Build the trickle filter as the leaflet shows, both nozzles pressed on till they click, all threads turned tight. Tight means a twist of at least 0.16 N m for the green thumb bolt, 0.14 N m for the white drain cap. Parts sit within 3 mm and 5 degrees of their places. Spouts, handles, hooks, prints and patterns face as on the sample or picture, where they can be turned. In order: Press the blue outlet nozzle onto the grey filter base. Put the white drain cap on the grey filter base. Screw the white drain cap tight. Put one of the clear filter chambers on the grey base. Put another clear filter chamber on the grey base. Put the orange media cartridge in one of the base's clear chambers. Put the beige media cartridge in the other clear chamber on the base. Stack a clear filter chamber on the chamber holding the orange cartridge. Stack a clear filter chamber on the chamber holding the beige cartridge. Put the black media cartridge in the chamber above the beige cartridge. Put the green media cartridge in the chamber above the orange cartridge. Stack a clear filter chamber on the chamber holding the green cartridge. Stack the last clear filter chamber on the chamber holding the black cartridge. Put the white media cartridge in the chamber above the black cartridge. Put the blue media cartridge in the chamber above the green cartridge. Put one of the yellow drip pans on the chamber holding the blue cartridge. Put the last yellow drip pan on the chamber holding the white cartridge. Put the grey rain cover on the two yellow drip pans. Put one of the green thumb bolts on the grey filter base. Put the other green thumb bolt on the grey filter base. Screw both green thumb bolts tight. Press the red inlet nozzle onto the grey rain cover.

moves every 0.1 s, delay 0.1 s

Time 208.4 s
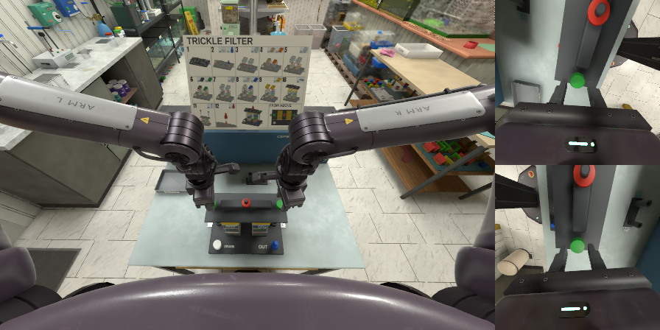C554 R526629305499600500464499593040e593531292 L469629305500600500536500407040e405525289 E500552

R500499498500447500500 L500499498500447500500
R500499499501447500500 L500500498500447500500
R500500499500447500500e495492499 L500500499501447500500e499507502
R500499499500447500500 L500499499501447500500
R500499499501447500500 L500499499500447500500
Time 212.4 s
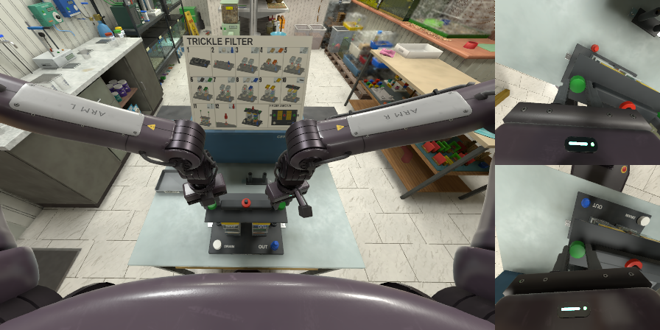C554 R526634305500600500401500485030e591531294 L469634305500600500599500515030e408524291 E500552

R500500499500551501500e502509501 L500499500500552500500
R500500499500552501500 L500499500500552500500e504497500
R500500499500552501500 L500499500500552500500e501501501
R500500499500552501500 L500499500500551500500
R500500499500552501500 L500499500500551500500e502499500
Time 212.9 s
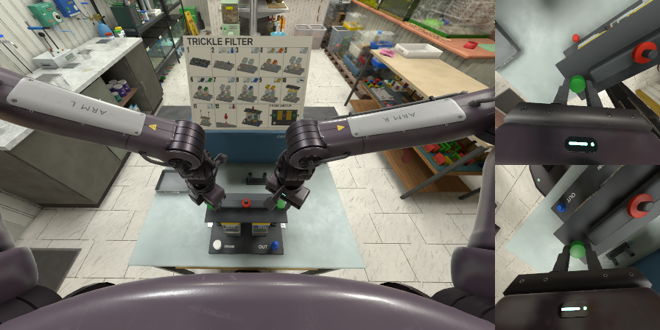C554 R526634305500600500433500574029e593536294 L469634305500600500567500426030e410522290 E500552

R500500499500552500500 L500499500500552500500e500503501
R500500499500552500500e500503501 L500499499500552500500
R500500499500551500500e499495499 L501499499500552500500e502500501
R500500499500551500500 L501499499500552500500e500503501
R500500499500548500511 L501499499500548500510
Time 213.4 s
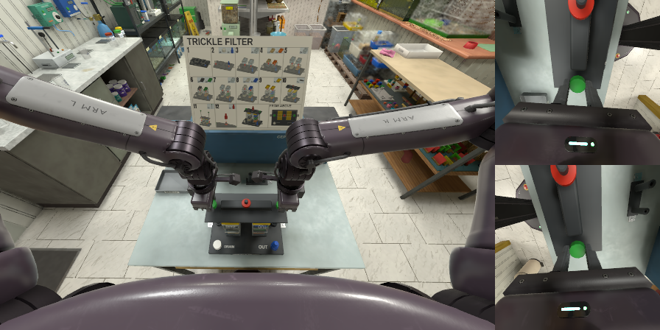C554 R526634305500600500525500597029e593537294 L468634305500600500475500403030e409522290 E500552

R500500499500530500500 L501499499499530500500
R500500499500510500500
L500499499500501500500
hold
hold
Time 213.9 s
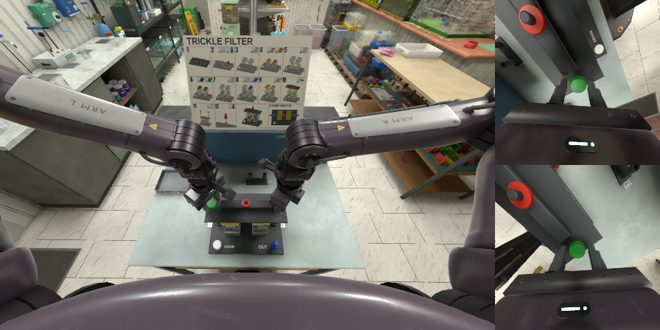C554 R526634305500600500558500582040e594538294 L468634305500600500442500419040e410521290 E500552

R500499498
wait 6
L499500499
hold
hold
hold
R500491499500493500500e500492498 L500491499500492500500
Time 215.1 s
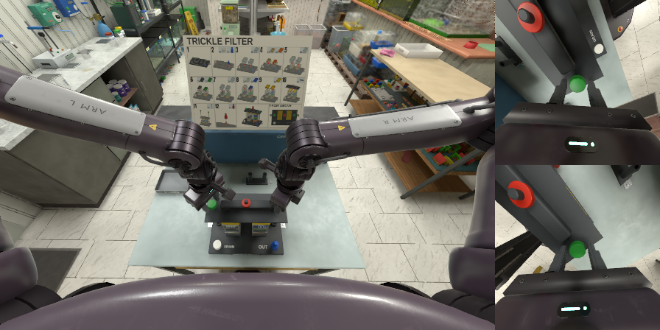C554 R526634305500600500558500582040e594538294 L468634305500600500442500419040e410521290 E500552

R500483499500482500500e498479495 L501483498500482500500
R500487498500467500500e496476495 L500487498500467500500
R500495498500454500500e495484497 L500495498501454500500
R499499499501448500500e496491499 L499500499500448500500
R499500500501447500500 L500500500500447500500
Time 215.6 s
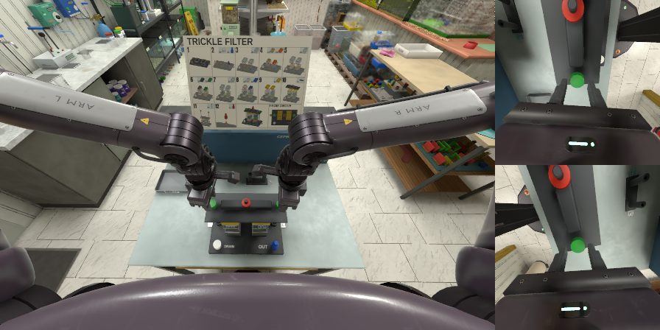C554 R526629305500600500494500600040e592529292 L468629305500600500506500400040e407522289 E500552

R500500500500447500500 L500500500500447500500
R500500499500447500500 L500500499501447500500
R501499498500447500500 L500499498501447500500e499508502
R501499498500447500500 L500499498500447500500
R500499498501447500500 L501499499500447500500
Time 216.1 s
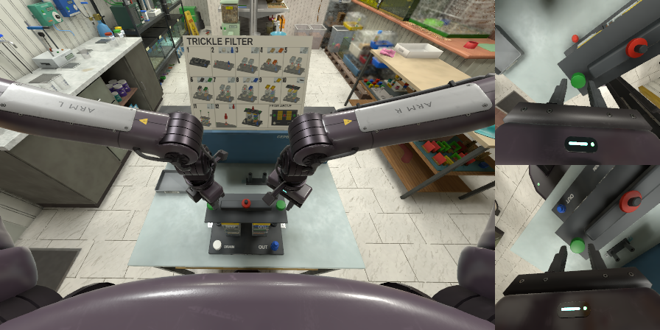C554 R526630305500600500412500548040e591526292 L468629305500600500588500452040e404527290 E500552

R500499499501447500500e495492499 L500500499500447501500e499507503
R500500500500447500500 L500500499500447500500
R500500499500447500500 L500499499501447500500
R500499498500447500500e494490498 L500499498501447500500e499507502
R499499498500447500500 L500500498500447500500
